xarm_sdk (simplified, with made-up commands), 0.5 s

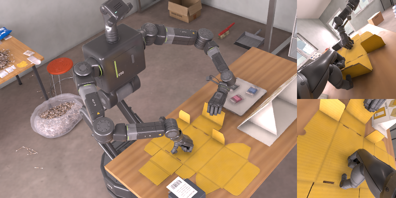R 500 -62 -8, -6 -26 -96, 25 93 -26, 11, tips 16 16 107, 20 42 63, 6 43 74, -10 40 66, -21 39 60. L 492 189 45, 9 -39 -92, -19 90 -40, 11, tips 16 -17 107, 21 -42 63, 6 -43 75, -10 -40 66, -21 -39 60. Base. Camera 1310 -858 1381, -59 46 -66, 69 71 -11
right.set_servo_cartesian([500.1, -61.9, -7.6, -164.7, 0.7, 165.2])
right.set_gripper_position(101)
right.move_thumb(16.2, 16.1, 106.7)
right.move_index(20.4, 41.9, 63.3)
right.move_middle(6.0, 43.0, 73.9)
right.move_ring(-9.9, 40.3, 66.0)
right.move_little(-21.3, 38.9, 59.8)
left.set_servo_cartesian([491.7, 189.3, 45.1, -156.3, 0.2, -167.9])
left.set_gripper_position(95)
left.move_thumb(16.0, -17.0, 106.6)
left.move_index(20.9, -42.2, 63.3)
left.move_middle(6.4, -43.2, 74.6)
left.move_ring(-9.9, -40.3, 65.7)
left.move_little(-21.4, -39.4, 59.8)
base.move(0.0, 0.0, 0.0)

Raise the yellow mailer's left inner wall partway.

right.set_servo_cartesian([497.5, -62.4, -19.0, -164.8, 0.1, 165.3])
right.set_gripper_position(93)
right.move_thumb(16.7, 17.2, 106.3)
right.move_index(21.1, 41.9, 63.7)
right.move_middle(5.8, 43.5, 73.8)
right.move_ring(-10.2, 40.0, 66.7)
right.move_little(-20.7, 38.8, 59.2)
left.set_servo_cartesian([491.8, 154.7, 87.3, -169.1, 0.1, -167.7])
left.set_gripper_position(0)
left.move_thumb(16.3, -17.2, 106.6)
left.move_index(21.0, -41.5, 63.9)
left.move_ring(-10.5, -40.4, 65.9)
left.move_little(-20.5, -39.3, 59.3)
base.move(0.0, 0.1, 0.0)
